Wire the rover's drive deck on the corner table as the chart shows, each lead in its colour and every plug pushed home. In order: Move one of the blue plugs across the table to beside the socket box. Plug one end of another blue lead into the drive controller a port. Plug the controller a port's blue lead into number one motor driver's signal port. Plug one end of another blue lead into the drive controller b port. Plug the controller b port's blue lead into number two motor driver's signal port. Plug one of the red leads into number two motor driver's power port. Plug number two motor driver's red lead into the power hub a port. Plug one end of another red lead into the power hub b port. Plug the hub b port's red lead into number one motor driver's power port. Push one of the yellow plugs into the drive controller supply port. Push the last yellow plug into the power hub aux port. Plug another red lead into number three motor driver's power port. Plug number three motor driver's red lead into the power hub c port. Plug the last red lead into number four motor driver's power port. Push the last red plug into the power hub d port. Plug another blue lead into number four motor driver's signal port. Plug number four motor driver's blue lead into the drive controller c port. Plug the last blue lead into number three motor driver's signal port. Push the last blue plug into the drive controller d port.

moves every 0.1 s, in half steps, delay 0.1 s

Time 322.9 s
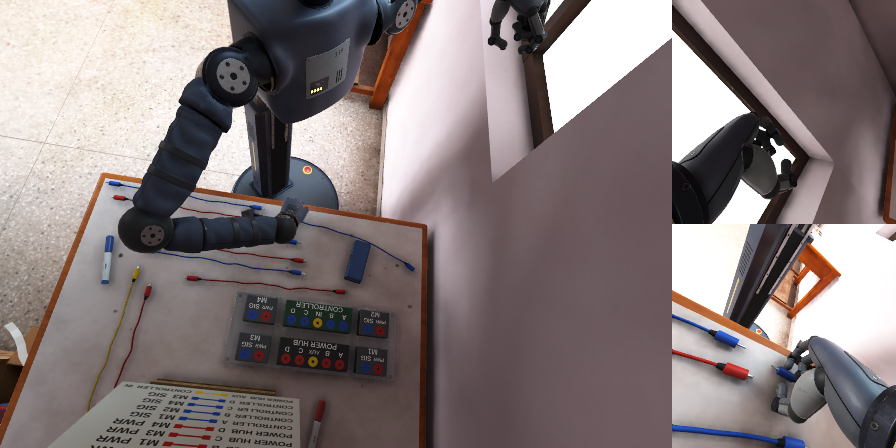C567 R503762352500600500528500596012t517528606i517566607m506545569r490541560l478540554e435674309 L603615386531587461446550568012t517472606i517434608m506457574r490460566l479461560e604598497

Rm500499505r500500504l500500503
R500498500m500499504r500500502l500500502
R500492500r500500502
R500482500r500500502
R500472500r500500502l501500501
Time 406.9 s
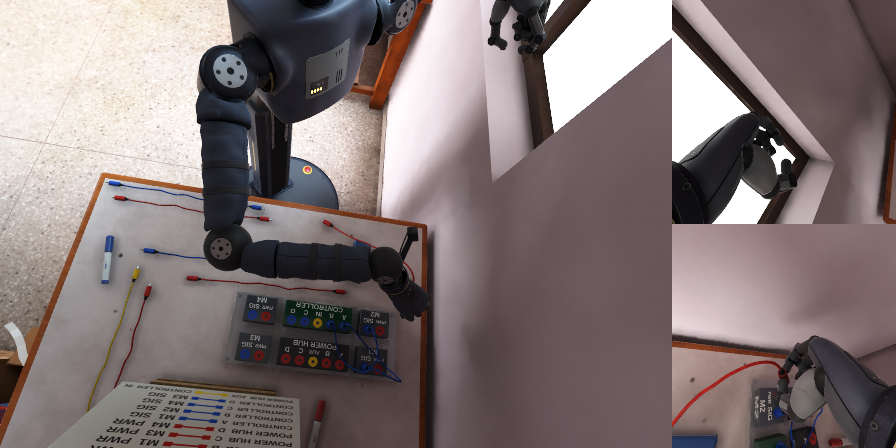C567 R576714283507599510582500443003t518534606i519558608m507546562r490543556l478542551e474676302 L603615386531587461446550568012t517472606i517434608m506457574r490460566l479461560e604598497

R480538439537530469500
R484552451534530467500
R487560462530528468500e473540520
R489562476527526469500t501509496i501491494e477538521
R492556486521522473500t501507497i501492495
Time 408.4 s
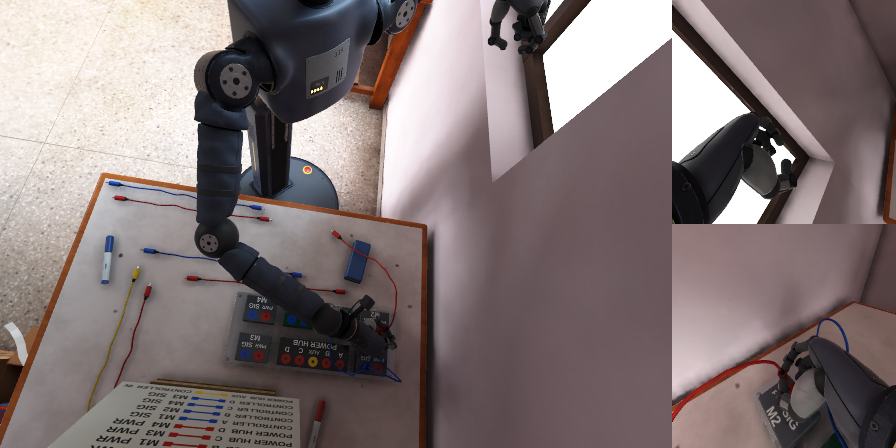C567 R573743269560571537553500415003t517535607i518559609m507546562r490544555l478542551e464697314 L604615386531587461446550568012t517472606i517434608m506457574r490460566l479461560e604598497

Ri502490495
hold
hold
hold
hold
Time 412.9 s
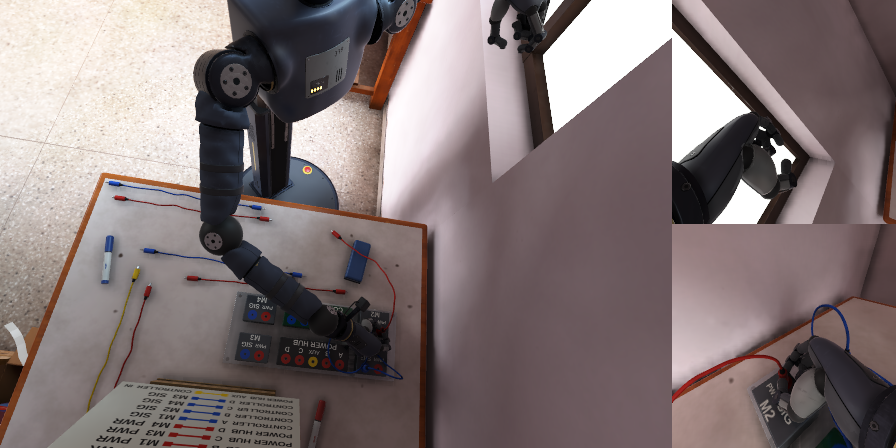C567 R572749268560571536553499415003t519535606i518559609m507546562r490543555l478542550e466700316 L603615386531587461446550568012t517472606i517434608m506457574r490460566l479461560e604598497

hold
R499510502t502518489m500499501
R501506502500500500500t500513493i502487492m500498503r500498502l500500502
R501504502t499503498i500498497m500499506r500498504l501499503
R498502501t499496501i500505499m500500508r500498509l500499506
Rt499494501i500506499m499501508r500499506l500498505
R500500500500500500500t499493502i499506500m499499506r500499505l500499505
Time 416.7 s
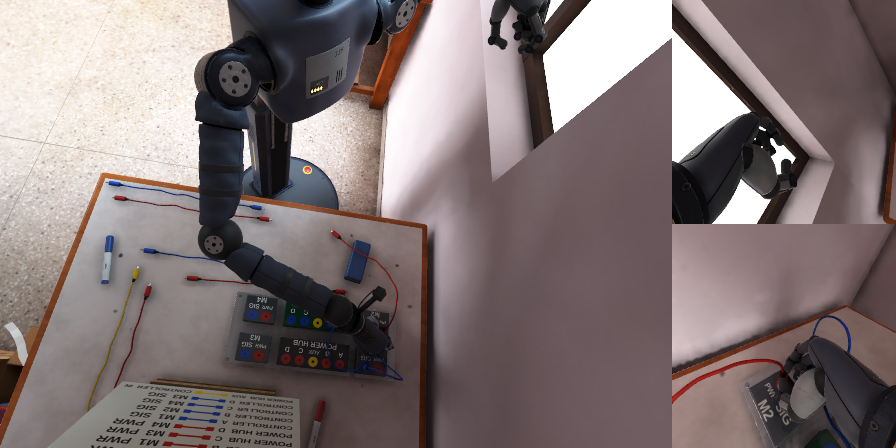C567 R572748268544586527553499415002t518534606i518558608m507544568r490540561l479540555e466695312 L603615386531587461446550568012t517472606i517434608m506457574r490460566l479461560e604598497

R496520499
R496520501m500500497r500501497l500501498
R494518502
R495516504
R497516505m500501498r499501499l500501499
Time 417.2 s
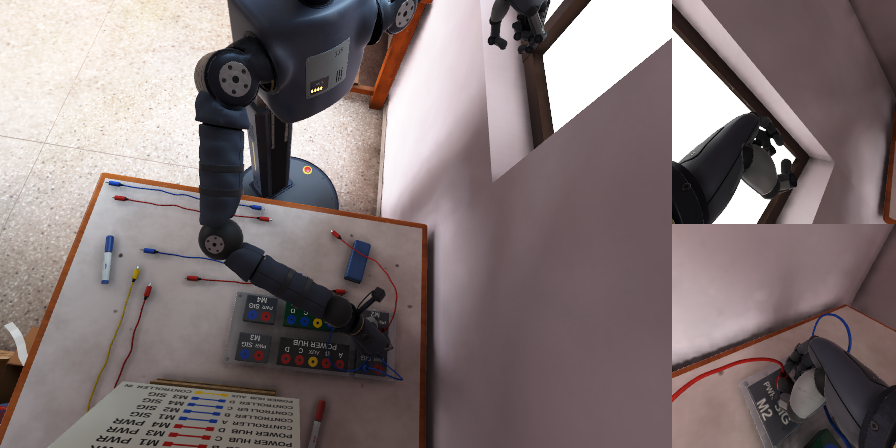C567 R572749268544586527553499415002t519534606i518559608m507544565r491541557l479541552e466695312 L603615386531587461446550568012t517472606i517434608m506457574r490460566l479461560e604598497

R499516504
R499518504
Rr500501499
hold
R497518503
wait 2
R499522502t501516491i504484490r500501500
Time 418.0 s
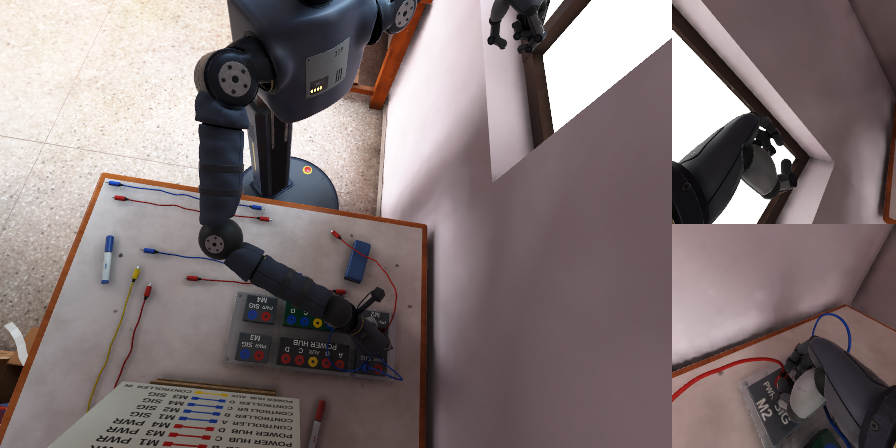C567 R572749268544586526553499415002t519534606i518559608m507545563r490542556l478542551e467695312 L603615386531587461446550568012t517472606i517434608m506457574r490460566l479461560e604598497

R499526502t500508497i502492495m500499504r500499502l501499502
R497524503t499498500i500503499m500500507r500498506l500499503
R497518505t498494501i499508501m499499510r500497507l500498505
R499498502t499492501i499508501m499499509r500499507
R496476499t499494501i499506501m499500508
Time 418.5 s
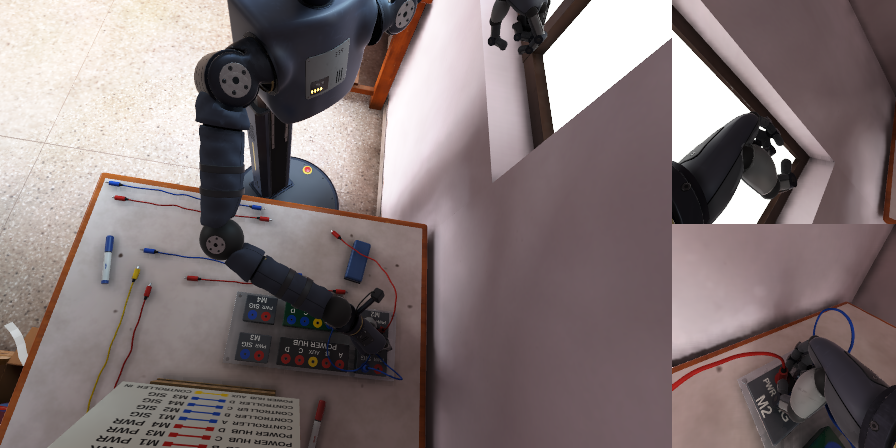C567 R571751268543586527553500415010t517530606i518565608m506544571r490540563l478539556e467695312 L604615385531587461446550568012t517472606i517434608m506457574r490460566l479461560e604598497

R483456490t500498500i500502500m500500506r500500502l500500502
R473442485498502501500m500500504r500500501
R480426497496510507500i500499500m500500501r500500501
R492416517494518514500m500500498l501500502
R498400530491526519500e497472482
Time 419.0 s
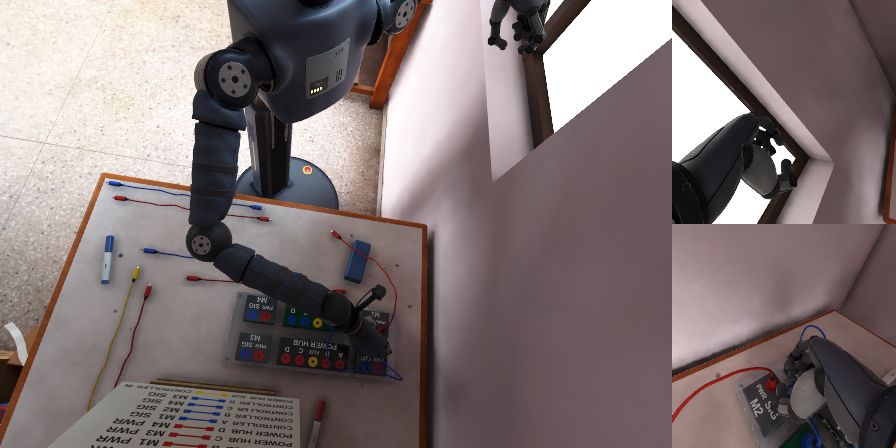C567 R567737267541588523549500413013t517528606i518567608m506544577r490540566l478539558e461691310 L603615386531587461446550568012t517472606i517434608m506457574r490460566l479461560e604598497

R500392537490530522500m500500498e515468479
R498394551491532526500e534468480
R499406567491534528500
R496428587494536529500
R494450602496536530500
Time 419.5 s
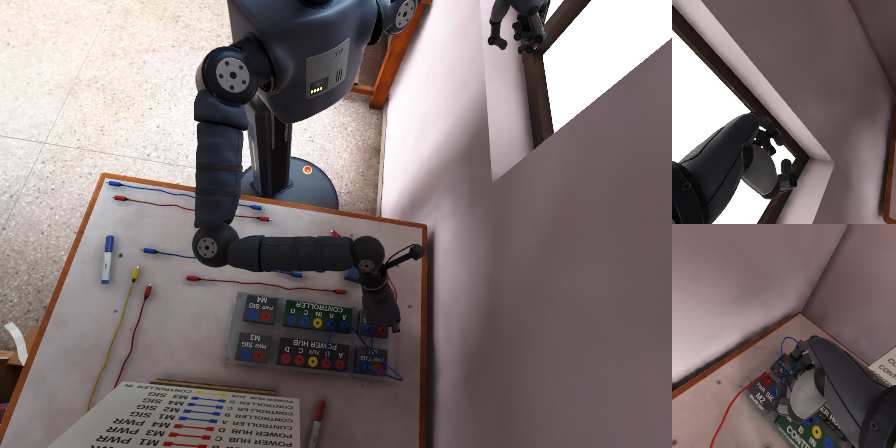C567 R565710283524597504518500402013t517528606i518566608m506544575r490540566l479539560e470684305 L603615386531587461446550568012t517472606i517434608m506457574r490460566l479461560e604598497

R492478609498534530500
R493500612500530527500e584474501
R492522600502528527500e572422481
R489536578501526525500e566392477
R485548569503528524500e566406489
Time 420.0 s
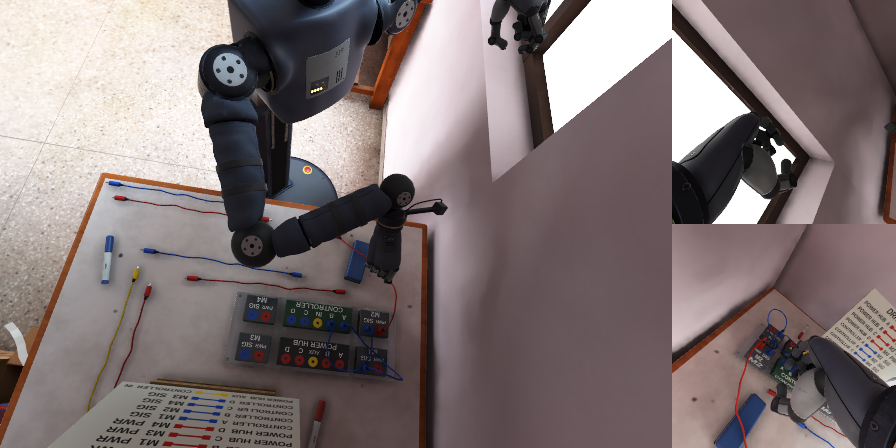C567 R562711309501600499491499400013t517528606i518566608m506544575r490540566l479539560e490671303 L604615386531587461446550568012t517472606i517434608m506457574r490460566l479461560e604598497

R481564570505530526500e573436508
R478574575508532529500e580464523
R477572584510534528500e578482531
R470564590510536528500e571496536
R465552594512536528500e561508537
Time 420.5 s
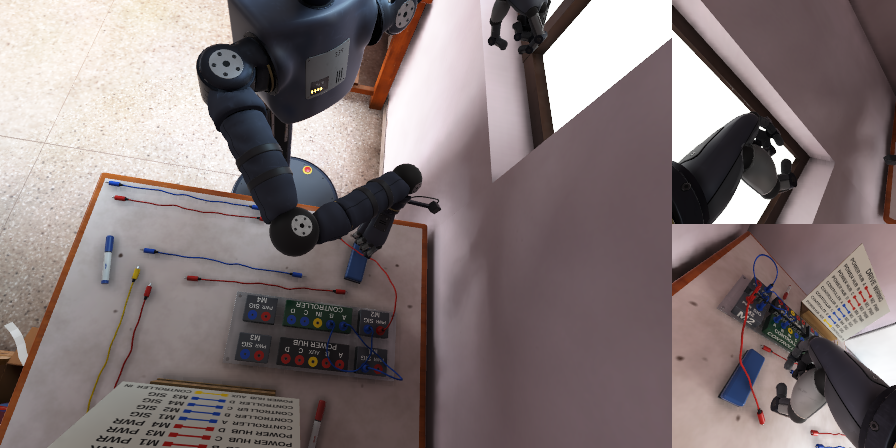C567 R555729330479597508462500408013t517528606i518566608m506544575r490540566l479539560e509662309 L604615386531587461446550568012t517472606i517434608m506457574r490460566l479461560e604598497

R460548591514536527500e549510534
R456556569519538528500e534506525
R455568540520538525500e522506517
R461572503516534520500e502516506
R471566479515526514500e489526499
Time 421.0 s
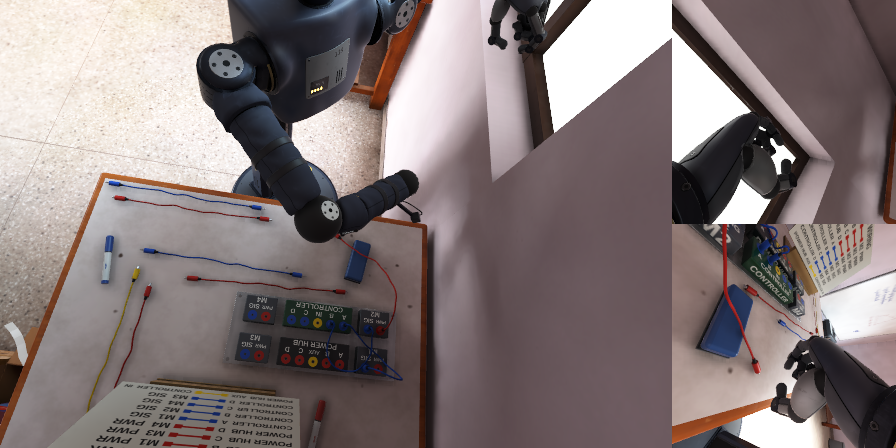C567 R543744345464588531434499425013t517528606i518566608m506544575r490540566l479539560e517665315 L604615386531587461446550568012t517472606i517434608m506457574r490460566l479461560e604598497

R480550475511516509500
R486534481506510507500
R491516492
hold
R500500500
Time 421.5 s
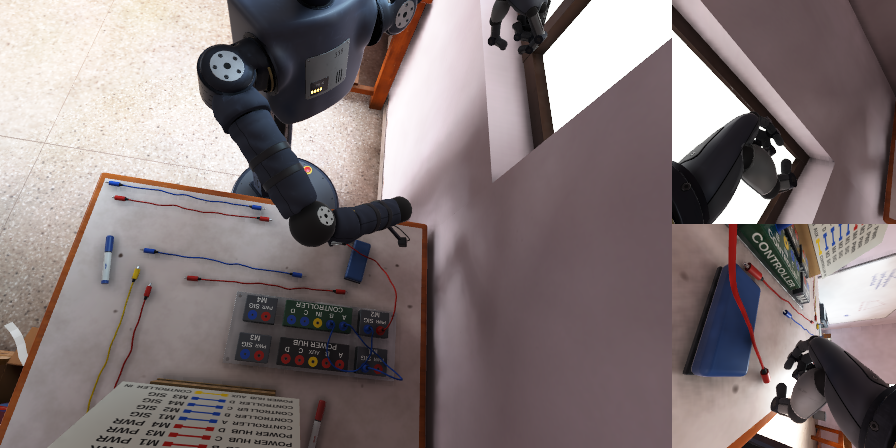C567 R540752341462584539427499431013t517528606i518566608m506544575r490540566l479539560e515669314 L604615386531587461446550568012t517472606i517434608m506457574r490460566l479461560e604598497

hold
hold
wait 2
R499500498
hold
hold
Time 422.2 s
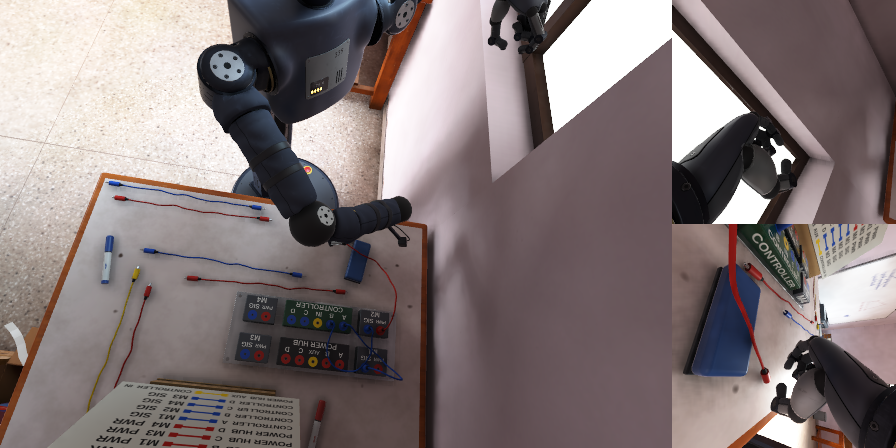C567 R540752341462584539427499431013t517528606i518566608m506544575r490540566l479539560e515669314 L604615386531587461446550568012t517472606i517434608m506457574r490460566l479461560e604598497

R500502500499500498500
R502512499496502493500
R502522501493504490500
R501532502493504490500
R501534502494502493500
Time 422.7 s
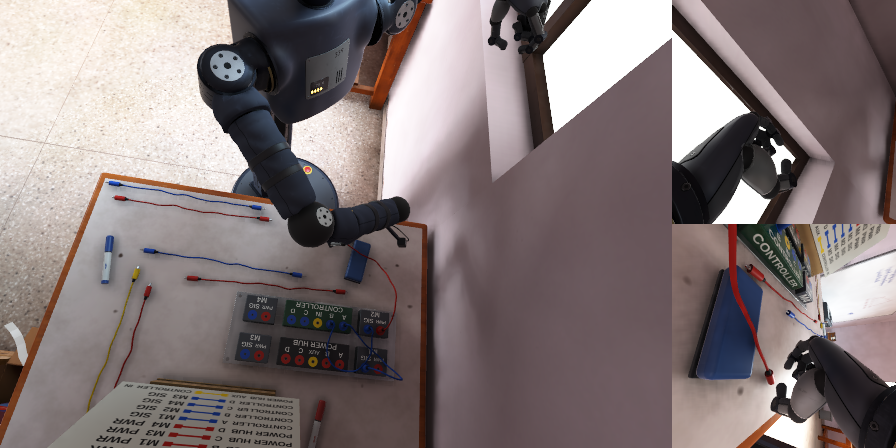C567 R541755341467587536426500433013t517528606i518566608m506544575r490540566l479539560e514671314 L604615386531587461446550568012t517472606i517434608m506457574r490460566l479461560e604598497

R502526499
R502516499
R500510500
R500506500
R500504500
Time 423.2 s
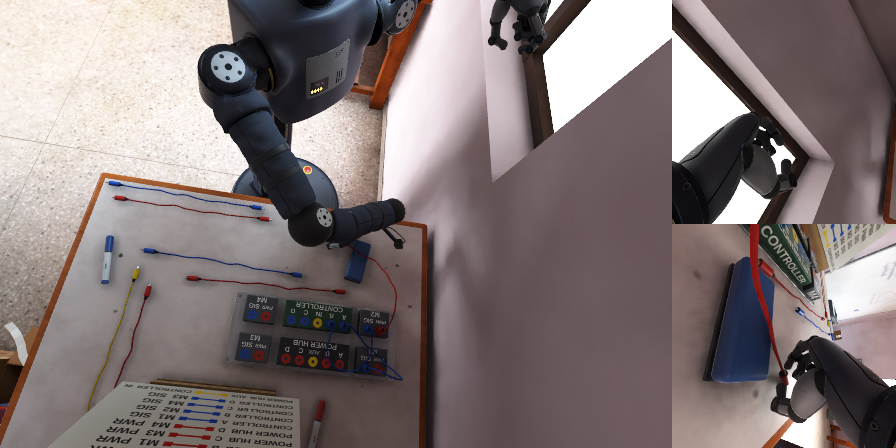C567 R541761341469589535426501433013t517528606i518566608m506544575r490540566l479539560e514674316 L604615386531587461446550568012t517472606i517434608m506457574r490460566l479461560e604598497

hold
hold
hold
Rt500505500i500495500
hold
Ri500495500
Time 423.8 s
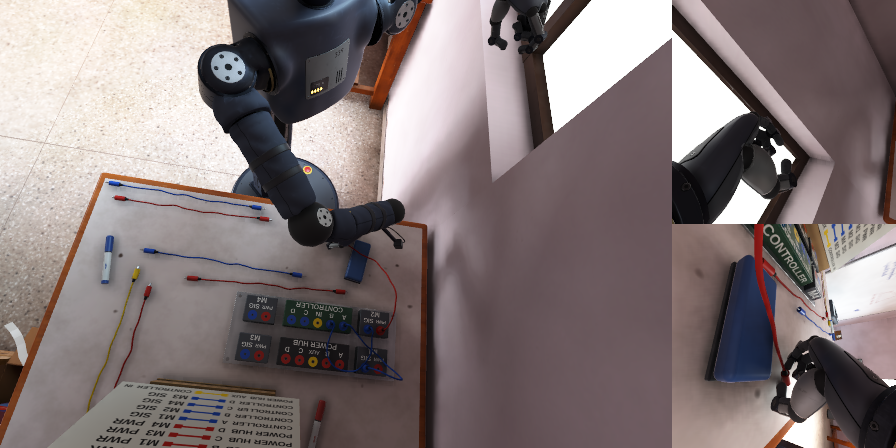C567 R541761341469589535426501433008t517531606i518563608m506544575r490540566l479539560e514674316 L604615386531587461446550568012t517472606i517434608m506457574r490460566l479461560e604598497

R500502500i501495500
Rt500501500i501495500
Rt500501500i501495500
Rt500499500i500499499
Rt501506497i501494496m500500498r500500498l500500499
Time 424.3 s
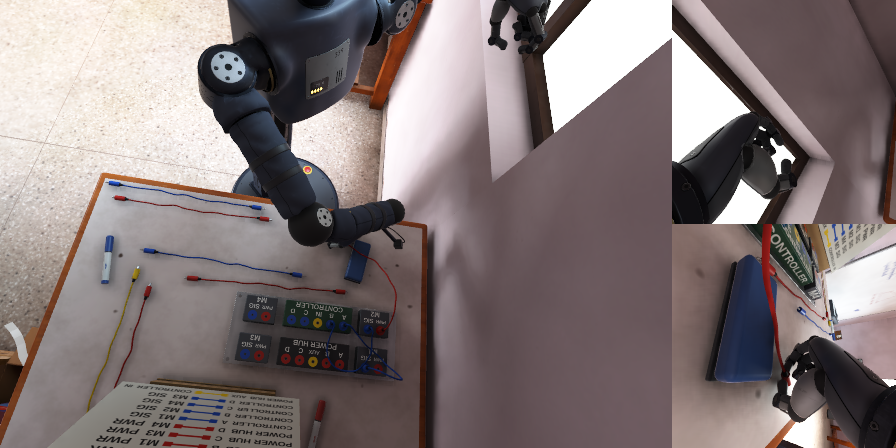C567 R541762341469589535426501433004t517532607i519558608m506544575r490540566l479539560e514674316 L604615386531587461446550568012t517472606i517434608m506457574r490460566l479461560e604598497

Rt502512494i502489493m500500497r500500497l500500497
Rt502516491i503486491m500500497
Rt502514493m500500497r500500497
Rt501515493i503485491m500500497r500500497l501501498
Rt501510496i502488494m500500497l501501498
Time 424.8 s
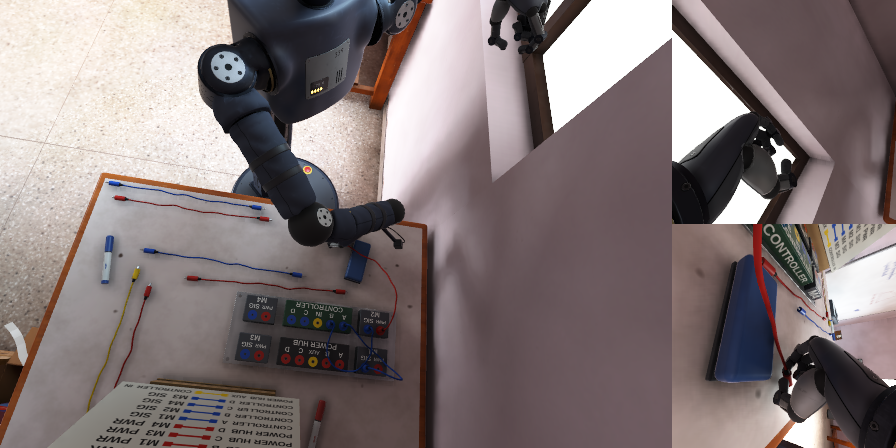C567 R541762341469589535426501433000t518536604i519557607m506544570r490540562l479540556e514674316 L604615386531587461446550568012t517472606i517434608m506457574r490460566l479461560e604598497

Rt500505499i501492497m500500497r500500497l501501498
R498494499m500500497r500500497l500500498
R499484498t502507497i497492495m500500497l500500498
R502470493498498499500m500500497r500501497l500500498
R504456486494496495500m500500497l500501498
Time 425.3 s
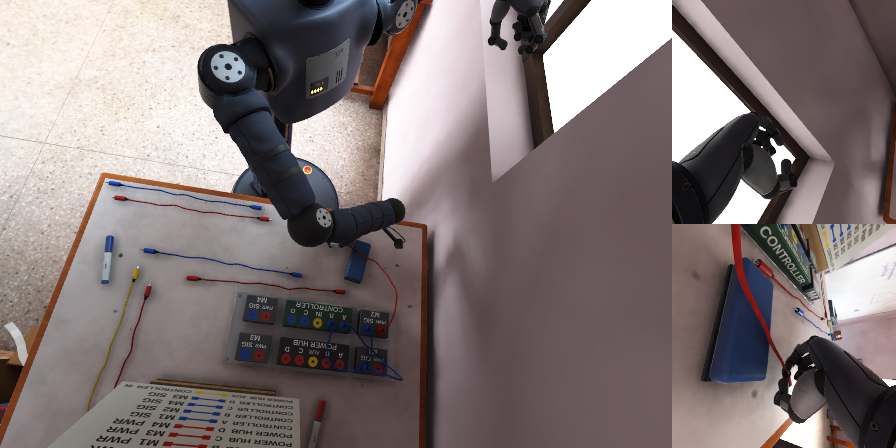C567 R541759340469589534426500433001t517535606i518557608m506544566r490540559l479540553e514673315 L604615386531587461446550568012t517472606i517434608m506457574r490460566l479461560e604598497

R508440469491490490500e489446476
R511422445485482484500m500501498r499501499l500501499e480424468
R507408431479478479500e466414462
R503402430478478475500e456412463
R499400434480478473500r500502499e444412464
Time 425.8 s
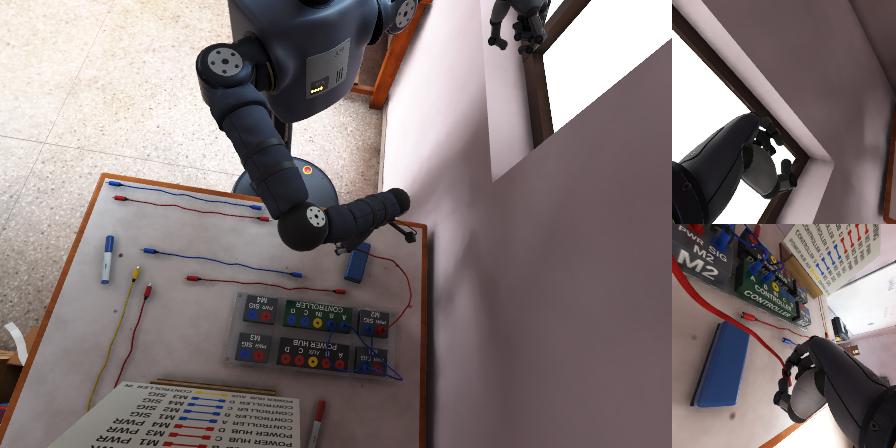C567 R543737325481597516438501422001t518535605i518557608m506545563r490541556l478542551e506653306 L604615386531587461446550568012t517472606i517434608m506457574r490460566l479461560e604598497

R495402433480476473500t501509496i502490494e433416470
R492412423481474472500e419422473
R490428409483474470500t502510495i503489493
R491448396482476468500t502512494i503487492
R490470386485476469500i501486491
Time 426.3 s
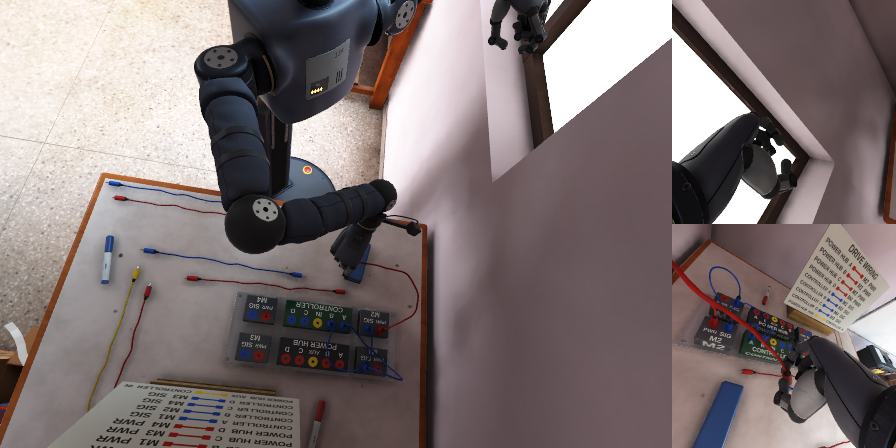C567 R543716302507600498457501409000t517536604i524556607m506545563r490543556l478542551e483635299 L604615386531587461446550568012t517472606i517434608m506457574r490460566l479461560e604599497

R490488380487476468500t503514494i498486491e391494490
R491496378489478468500t503515493i502484489e397506497
R494502379489478468500e404518501
R496506378491478467500t503515492e418526505
R498518380492476467500e429536506
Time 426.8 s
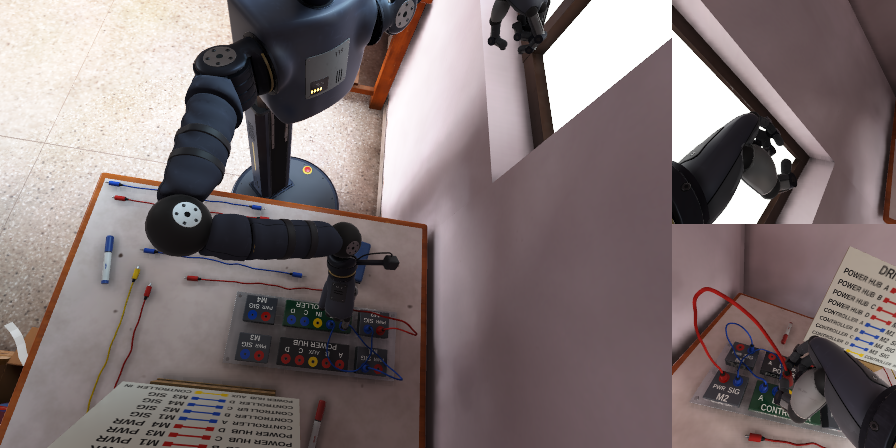C567 R542715270536593493478501402000t517536605i519556607m506545563r490543556l478542551e457637298 L603615386531587461446550568012t517472606i517434608m506457574r490460566l479461560e604598497

R499536382493474462500e443548506
R499558396495474460500e466558504
R499584419497474461500
R499598448499478467500
R497598476499484473500
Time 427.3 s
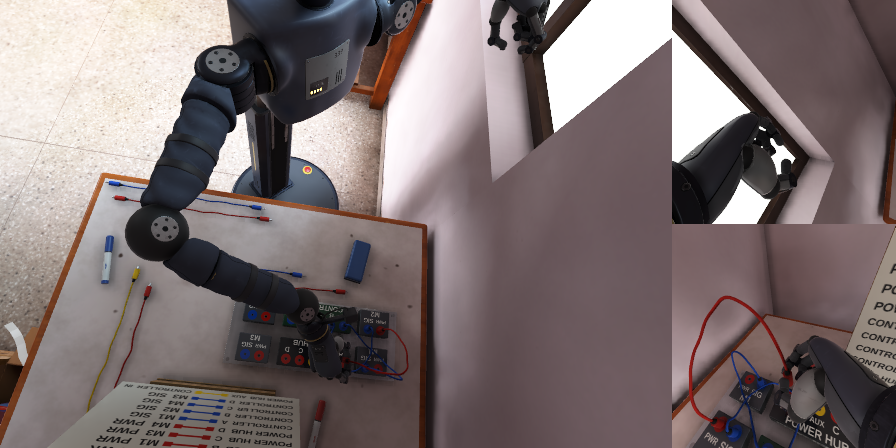C567 R544730247564576502502501400000t518536604i519556607m506545563r490543556l478542551e449654299 L603615386531587461446550568012t517472606i517434608m506457574r490460566l479461560e603599497

R496584495501490483500
R496562501
R501536502
R501516502t503511496i503487492l500500499
Rt502506499i502491495m500501499
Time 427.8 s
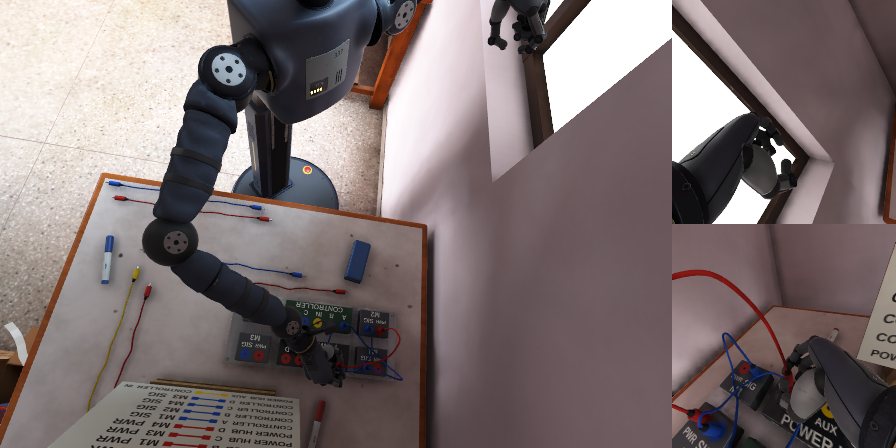C567 R543744246570571505507501400000t518536604i519556607m506545563r490543556l478542551e449668302 L603615386531587461446550568012t517472606i517434608m506457574r490460566l479461560e603599497

Rt502505499i502493495
hold
Rm500499501
hold
hold
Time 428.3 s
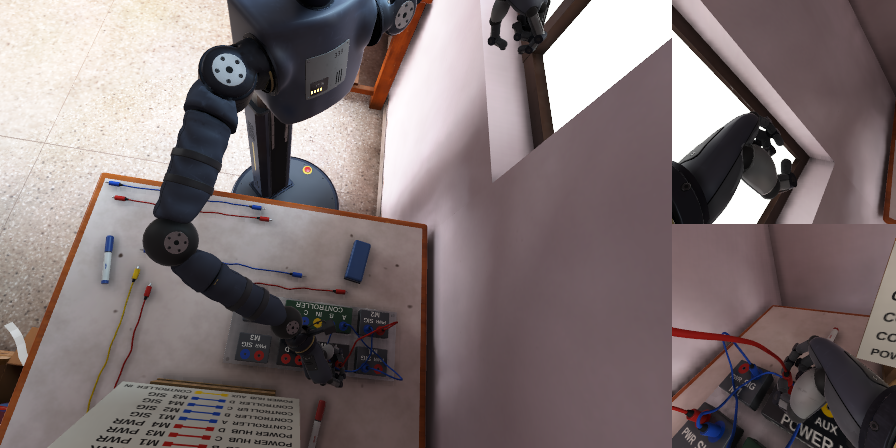C567 R543744246570571505506501400001t519534606i520556607m506545562r490543556l478542550e449668302 L603615386531587461446550568012t517472606i517434608m506457574r490460566l479461560e603599497

Rt500508497i500492497
Rt499506497i500496500
Rt498500502i499502504m500499512r500497511l501497509
Rt499502502i500499503
Rt499503502i500498502r500498509
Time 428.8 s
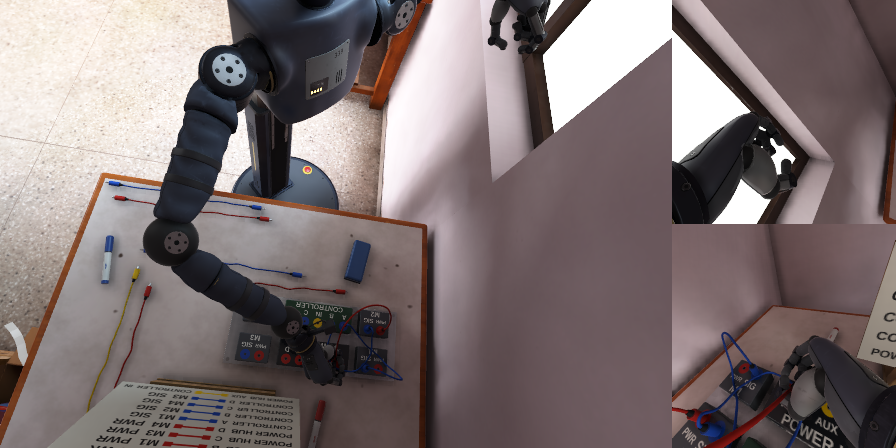C567 R543744246570571505506501400000t518539606i519552607m506543572r490540564l479539557e449668302 L603615386531587461446550568012t517472606i517434608m506457574r490460566l479461560e603599497

Rt500505500i500496499
Rt500506499
Rt500506499
Rt501506499
Rt501502498i501498499
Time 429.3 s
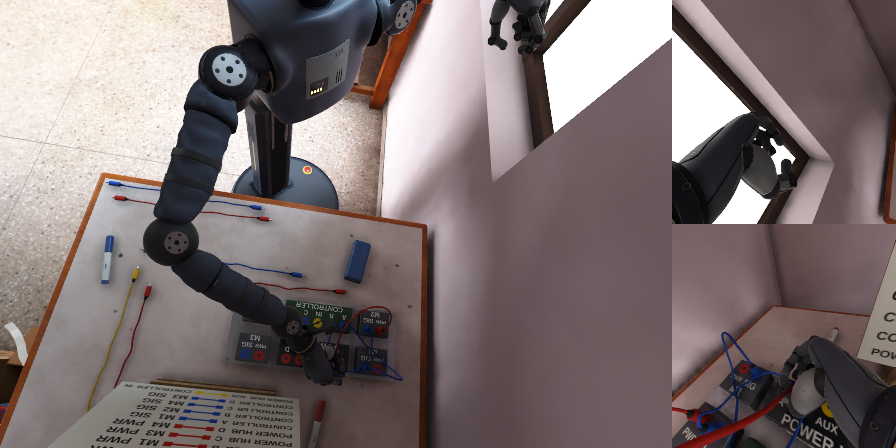C567 R543744246570571505506501400000t517541608i519552609m506544574r490540566l479539559e449668302 L603615386531587461446550568012t517472606i517434608m506457574r490460566l479461560e603599497

Rt502509493i502491494m500500498r500500498l500501499
Rt503516488i504485489m500500497r500500497l501500498
Rt504520485i504482486m500500497r500500497l501500497
Rt503520486m500500497r500500497l501500497
Rm500500497r500500497
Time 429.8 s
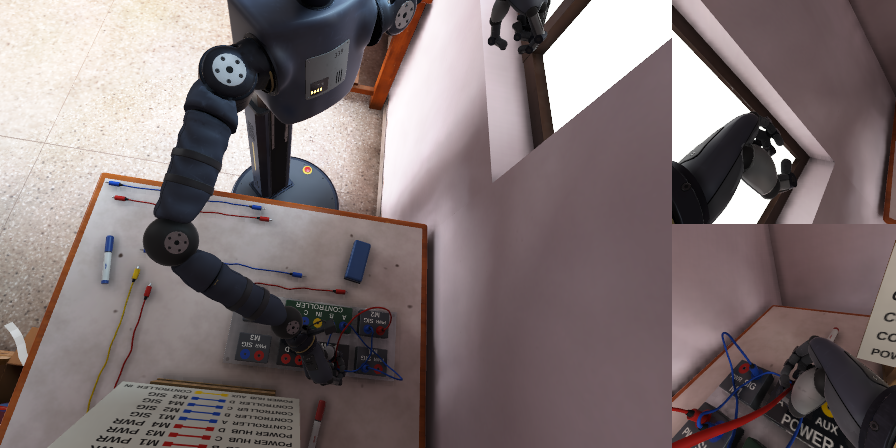C567 R543744246570571505506501400000t517542607i519551608m506544571r490540562l479539556e449668302 L603615386531587461446550568012t517472606i517434608m506457574r490460566l479461560e603599497

Rm500500497r500500497l500500498
Rm500500497r500500497l500500498
Rm500500497r500500497l500500498
Rm500500497r500501497l500501498
Rm500500497l500501498
Rm500500497
Rr500501499l500501499
Rm500501498l500501499
Rr499501499l500501499
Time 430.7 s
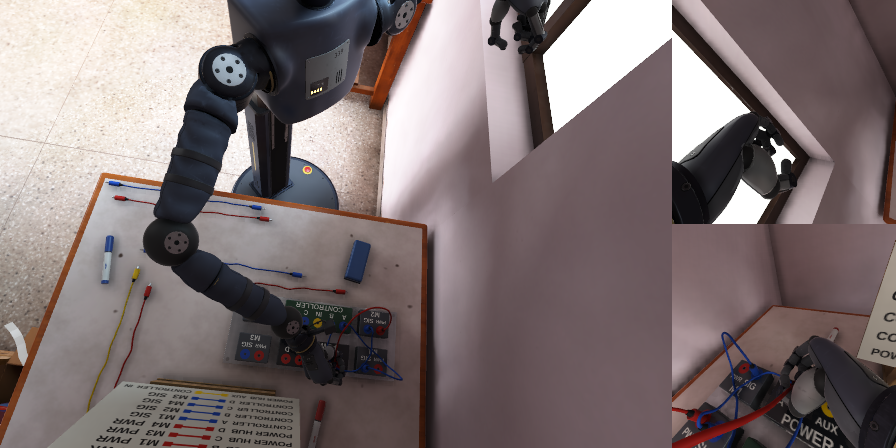C567 R543744246570571505506501400000t517542607i519551608m507545563r490542557l478541551e449668302 L603615386531587461446550568012t517472606i517434608m506457574r490460566l479461560e603599497

Rr499501499l500501499
hold
Rr500501499
hold
hold
Rr500501500
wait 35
R498502501498500499500t503517488i503485488m500500501l500500501
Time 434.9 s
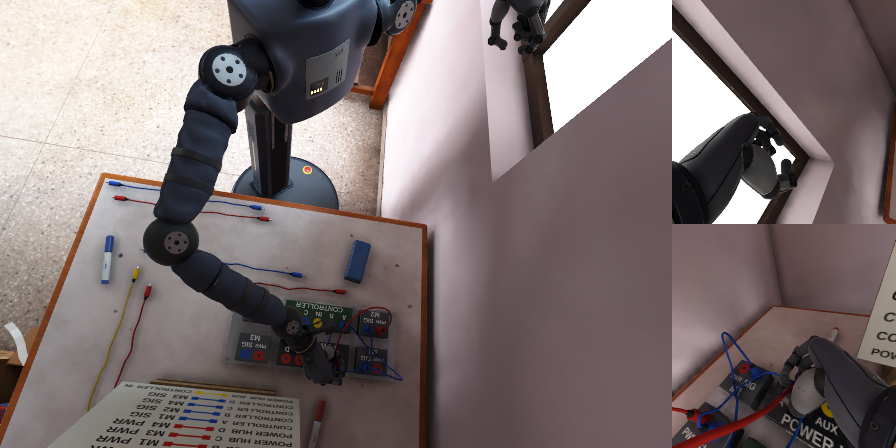C567 R543744246570571505506501400000t517542607i519551608m507545563r490543556l478542551e449668302 L603615386531587461446550568012t517472606i517434608m506457574r490460566l479461560e603599497

R496504499t501505496i501496495m500500502r500500503l500500503
R491508498t501492499i499509499m500500506r500496506l501498506
R489508499t500487501i498513500m500498507r500497508l501497507
R487510500t500487502m500499505r500498506l501498505
R489510499i499507501r500500504
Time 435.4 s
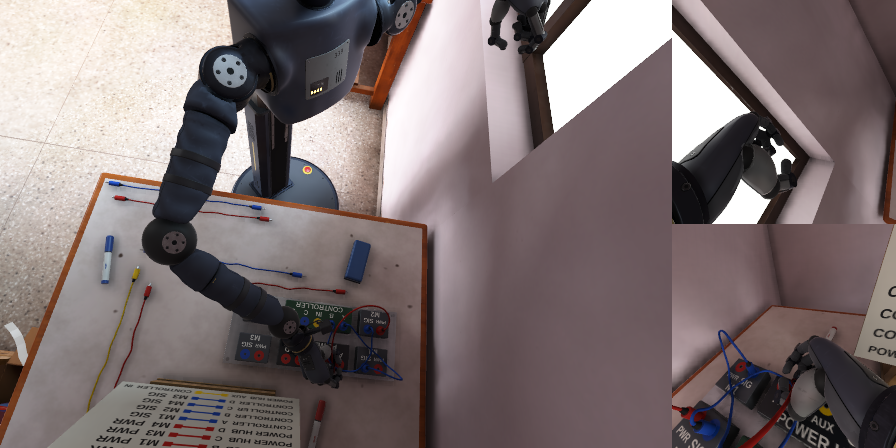C567 R541746246570571505507500400007t517532607i518563607m507543570r490540564l479539558e447671303 L603615386531587461446550568012t517472606i517434608m506457574r490460566l479461560e603599497

R491506498t500497499m500500505l500500502
R494502500
R496502499t500500499r500500501
hold
hold
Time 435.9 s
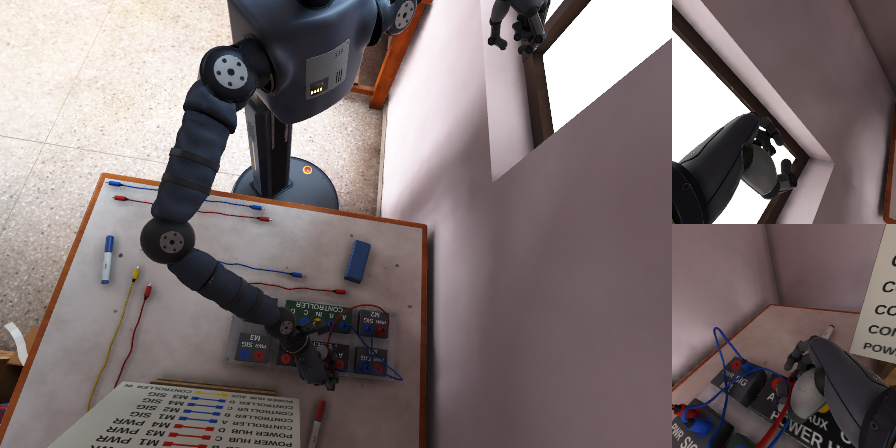C567 R540747246570571504506500400011t517529606i517565608m507543575r490540566l478539560e447672303 L603615386531587461446550568012t517472606i517434608m506457574r490460566l479461560e603599497

hold
Rt500503500i500497500
Rt500505500i500495500
hold
R500498500i501495500
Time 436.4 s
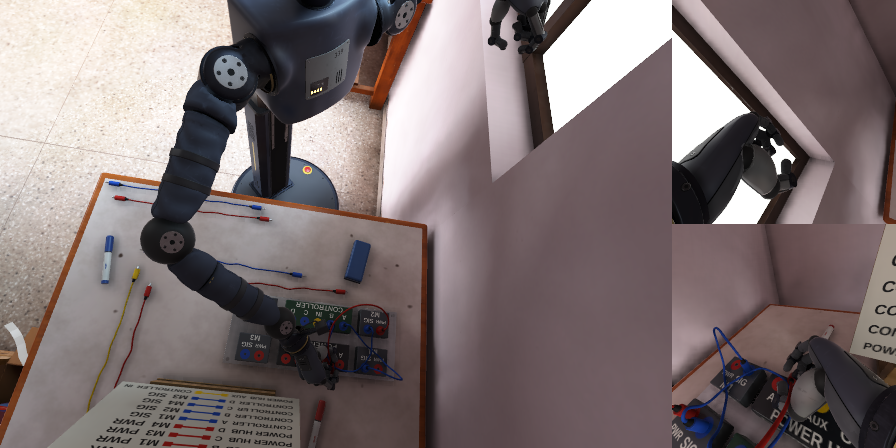C567 R540747246570571504506500400005t517533606i518561608m507543575r490540566l478539560e447672303 L603615386531587461446550568012t517472606i517434608m506457574r490460566l479461560e603599497

R500490500i501495500
R500480500t500501500i501495500
R501466502t500502500i500495500
R501456504t500503500i500495500
R498444507499504502500t500503500i500495500
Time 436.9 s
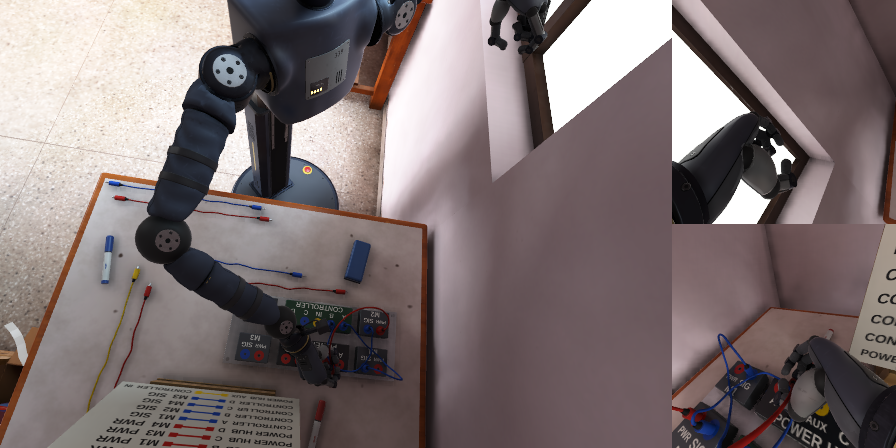C567 R540742246570571504506500400000t517535606i519555608m507543575r490540566l478539560e446668303 L603615386531587461446550568012t517472606i517434608m506457574r490460566l479461560e603599497

R496434514500508506500t500503500i501495499
R494420535501514512500t500503500i501495499
R490414557501520518500t500504500i501496499
R484424582502524527500t500505500e482440501
R482442597504526534500t500505499
